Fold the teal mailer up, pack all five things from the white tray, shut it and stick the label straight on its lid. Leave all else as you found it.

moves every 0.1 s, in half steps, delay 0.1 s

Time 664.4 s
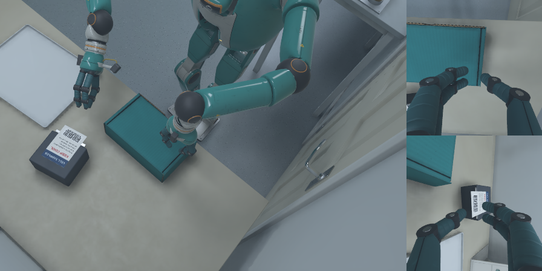C563 R453745389488556418474418448026t500478646i512521647m488521646e455687508 L521741357498600501577502436020t500519645i512482646m488482647e589687389

R497524486487500506500 B500501499
R496546472476498513500e496632510
R490558466470500515500e513666510
R481552462466502517500
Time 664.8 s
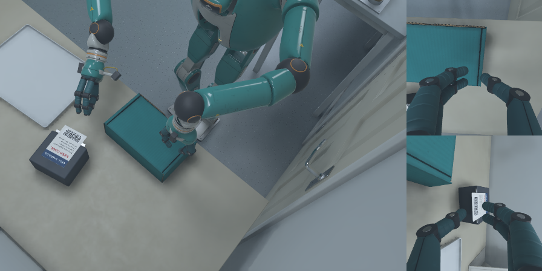C563 R452753384485542411481410461026t500478646i512521647m488521646e455709509 L521741357498600501577502436020t500519645i512482646m488482647e589687389

R476548462469500516500
R480534464480500509500
R483514466490502505500
R487502468
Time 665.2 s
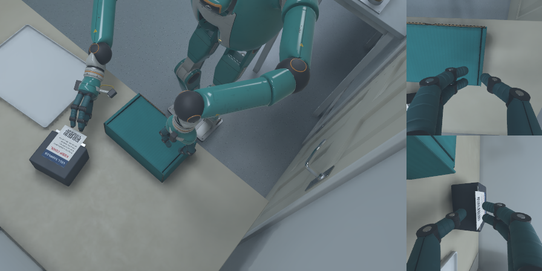C563 R447759376482526405488404475026t500478646i512521647m488521646e466727504 L520741357498600501576502436020t500519645i512482646m488482647e589687389

R490504478497500501500
hold
R498500499
hold
